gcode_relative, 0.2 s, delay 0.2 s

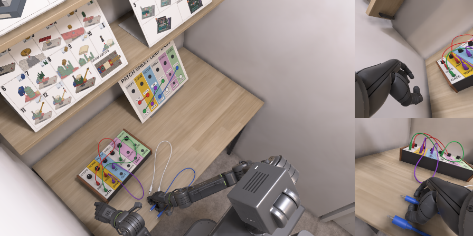R 393 71 798, 0 46 -89, 100 0 0, 12, tips 14 22 90, 14 57 92, 6 37 62, -9 33 56, -18 33 50. L 495 244 1006, 33 9 -94, -91 -25 -34, 12, tips 14 -22 90, 14 -57 92, 5 -37 62, -8 -34 55, -18 -33 50. Base. Camera 154 285 2187, 30 -41 -86, -75 -66 6

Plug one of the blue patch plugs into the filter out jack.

T1 G91 G1 X0.0 Y0.0 Z0.0 A0.0 B0.0 C0.0 S3.8
T1 M100 (thumb) -0.3 1.3 0.0
T1 M100 (index) -0.3 -2.8 0.1
